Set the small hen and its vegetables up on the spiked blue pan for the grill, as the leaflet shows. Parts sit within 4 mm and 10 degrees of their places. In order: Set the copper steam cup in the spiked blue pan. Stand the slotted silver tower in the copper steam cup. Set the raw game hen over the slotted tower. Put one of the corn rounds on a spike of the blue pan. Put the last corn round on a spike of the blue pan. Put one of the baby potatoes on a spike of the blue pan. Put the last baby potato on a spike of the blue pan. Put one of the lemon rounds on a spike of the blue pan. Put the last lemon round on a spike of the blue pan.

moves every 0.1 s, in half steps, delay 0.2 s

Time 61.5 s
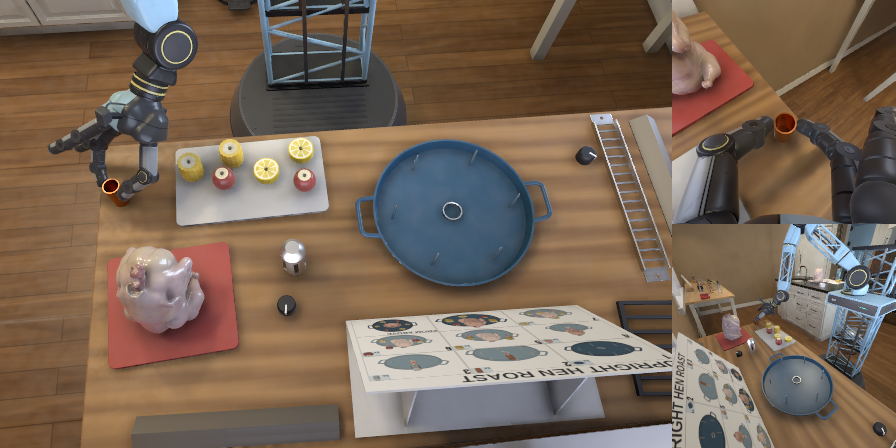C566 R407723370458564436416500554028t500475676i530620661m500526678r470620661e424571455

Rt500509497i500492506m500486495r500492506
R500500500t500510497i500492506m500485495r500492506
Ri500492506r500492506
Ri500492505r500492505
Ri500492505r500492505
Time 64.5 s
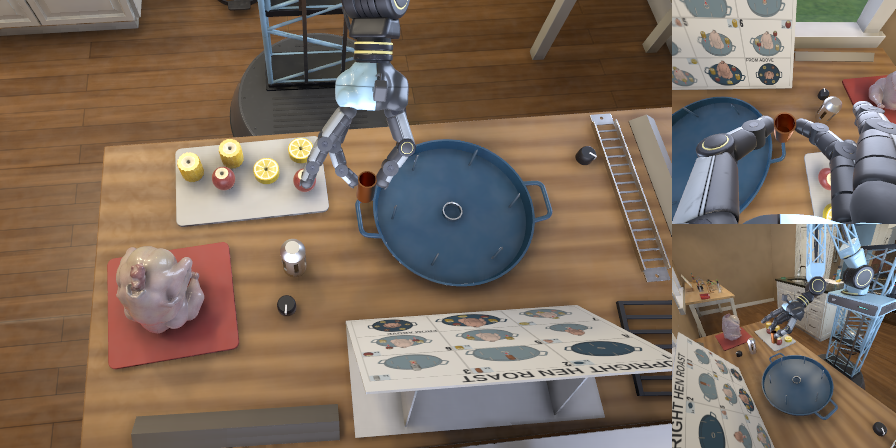C566 R524695360500564423400500499025t500475675i530598675m500524678r470598675e478548445

R608544516500488498500
R606546514500488498500
R600552513500488500500
R585554512500490500500
R548552508
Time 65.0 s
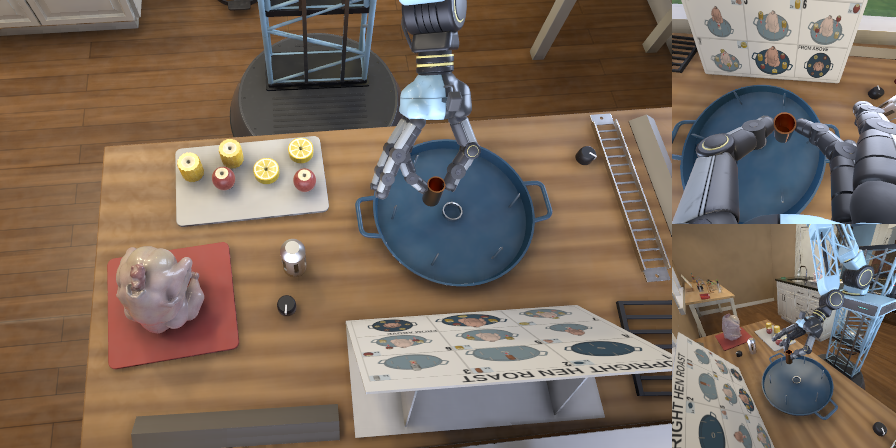C566 R554705364509564424401500488025t500475675i530598675m500524678r470598675e491561429

R517542503
R500524502
hold
hold
hold
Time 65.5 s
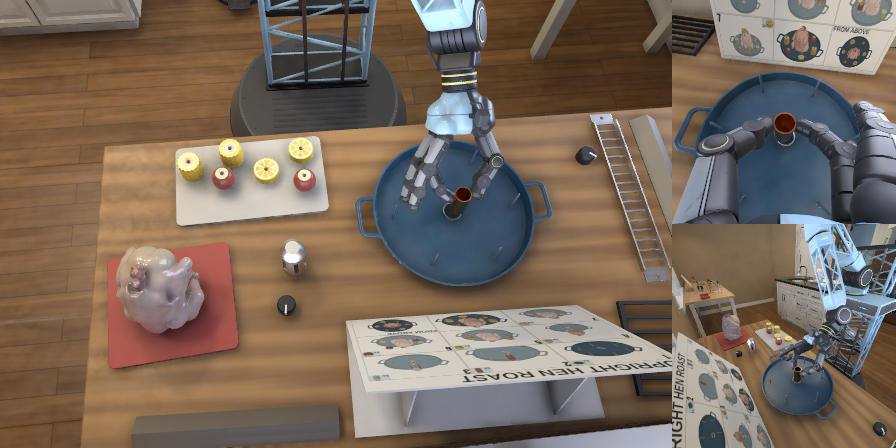C566 R566717366512564424401500484025t500475675i530598675m500524678r470598675e499573418

hold
hold
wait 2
R498504500
R494508501498500502500
R494510499
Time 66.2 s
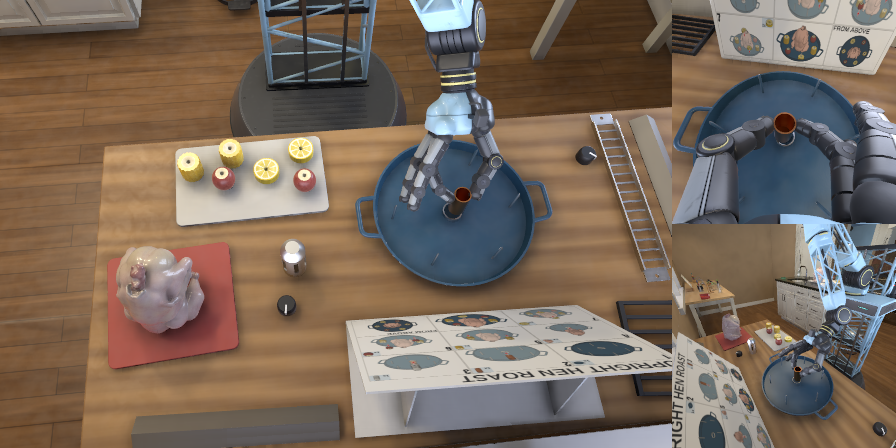C566 R566717366512564425401500484025t500475675i530598675m500524678r470598675e499573418

R498510500
R498510500
R498510500
R500510500
R500512500
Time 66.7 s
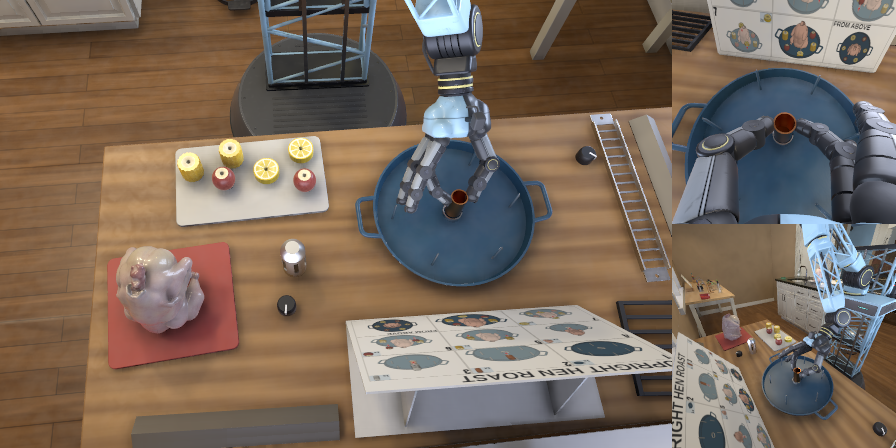C566 R565720366512564424401499484025t500475675i530598675m500524678r470598675e499575416

R500512500
R500512500
R500500500
hold
hold
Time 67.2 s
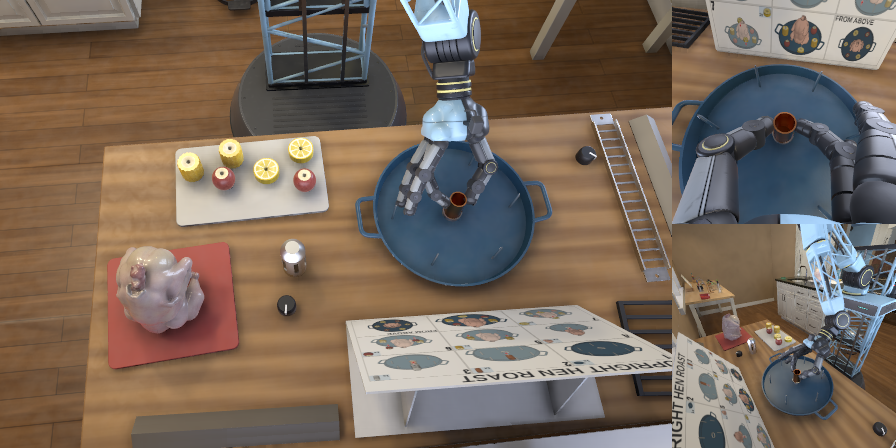C566 R565723366512564424401499484025t500476675i530598675m500524677r470598675e500578414

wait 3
Rt500509497
Rt500504499m500493498
Rt500499500m500500501
Rm500501500
Rt500499500
Rm500501499
Rt500498500m500501500
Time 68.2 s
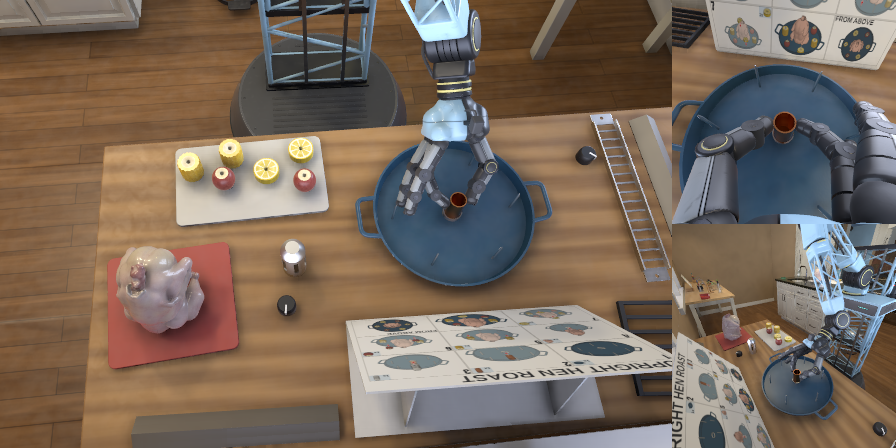C566 R565722366512564424401499484028t500474676i530598675m500526678r470598675e500577415

Rt500494500i500503498m500505500r500503498
Rt500493500i500514491m500505500r500514491
Rt500495500i500520487m500504500r500520487
Ri500519487m500501500r500519487
Ri500513490r500513490
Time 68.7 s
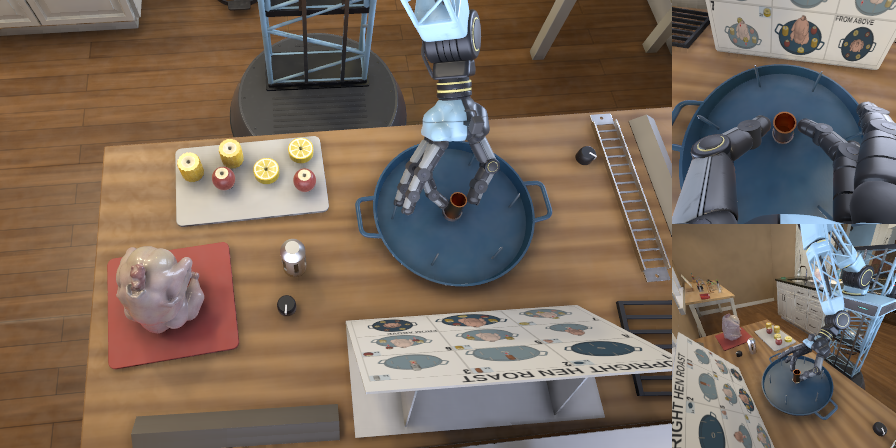C566 R565722366512564424401499484038t500469676i530605671m500530678r470605671e500578415

Ri500508494r500508494
Ri500505496r500505496
hold
Ri500501499m500501500r500501499
R500486500t500496500m500504500
R498464500t500492500m500508500
